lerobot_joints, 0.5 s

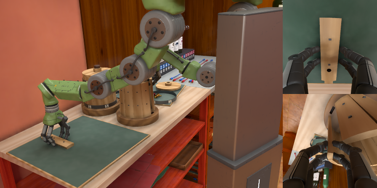R joints -29 -12 63 70 23 -134 7, 529 -75 209, 39 -28 -88, 50 87 -5, 7, tips 18 -10 146, 18 12 146, -18 12 146, -18 -11 146. L joints 27 34 17 35 33 -104 -65, 574 447 23, 0 0 -100, -33 95 0, 49, tips 19 32 146, 18 -33 146, -18 -32 146, -18 33 146. Torso joints 819. Base. Camera -606 755 643, 78 -53 -34, -57 -82 -5
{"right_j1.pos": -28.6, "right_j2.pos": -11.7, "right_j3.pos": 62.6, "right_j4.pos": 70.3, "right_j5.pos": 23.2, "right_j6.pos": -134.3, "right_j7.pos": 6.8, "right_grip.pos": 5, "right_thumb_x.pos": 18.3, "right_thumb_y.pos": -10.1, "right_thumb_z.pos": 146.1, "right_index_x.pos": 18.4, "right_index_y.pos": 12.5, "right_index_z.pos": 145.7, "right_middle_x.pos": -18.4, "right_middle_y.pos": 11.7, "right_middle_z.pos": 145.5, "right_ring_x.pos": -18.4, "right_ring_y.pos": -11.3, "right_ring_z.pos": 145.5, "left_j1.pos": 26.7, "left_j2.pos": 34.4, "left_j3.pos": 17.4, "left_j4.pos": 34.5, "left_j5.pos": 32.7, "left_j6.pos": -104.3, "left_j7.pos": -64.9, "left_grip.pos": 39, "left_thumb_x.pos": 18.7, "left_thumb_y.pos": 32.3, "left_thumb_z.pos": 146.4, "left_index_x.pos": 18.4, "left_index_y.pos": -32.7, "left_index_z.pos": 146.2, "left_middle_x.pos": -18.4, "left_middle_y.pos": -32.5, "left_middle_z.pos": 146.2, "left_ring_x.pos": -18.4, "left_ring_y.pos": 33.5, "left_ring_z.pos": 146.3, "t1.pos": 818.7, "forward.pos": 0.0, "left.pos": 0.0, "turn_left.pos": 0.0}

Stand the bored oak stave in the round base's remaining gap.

{"right_j1.pos": -28.9, "right_j2.pos": -12.0, "right_j3.pos": 63.0, "right_j4.pos": 70.3, "right_j5.pos": 23.3, "right_j6.pos": -134.6, "right_j7.pos": 7.2, "right_grip.pos": 15, "right_thumb_x.pos": 18.3, "right_thumb_y.pos": -19.0, "right_thumb_z.pos": 146.3, "right_index_x.pos": 18.4, "right_index_y.pos": 19.5, "right_index_z.pos": 145.9, "right_middle_x.pos": -18.4, "right_middle_y.pos": 18.7, "right_middle_z.pos": 146.0, "right_ring_x.pos": -18.4, "right_ring_y.pos": -18.2, "right_ring_z.pos": 145.8, "left_j1.pos": 26.8, "left_j2.pos": 34.1, "left_j3.pos": 17.8, "left_j4.pos": 34.8, "left_j5.pos": 33.0, "left_j6.pos": -104.7, "left_j7.pos": -64.8, "left_grip.pos": 36, "left_thumb_x.pos": 18.7, "left_thumb_y.pos": 30.1, "left_thumb_z.pos": 146.8, "left_index_x.pos": 18.4, "left_index_y.pos": -31.4, "left_index_z.pos": 146.3, "left_middle_x.pos": -18.4, "left_middle_y.pos": -31.6, "left_middle_z.pos": 146.2, "left_ring_x.pos": -18.4, "left_ring_y.pos": 30.1, "left_ring_z.pos": 146.4, "t1.pos": 818.4, "forward.pos": 0.1, "left.pos": 0.0, "turn_left.pos": 0.0}
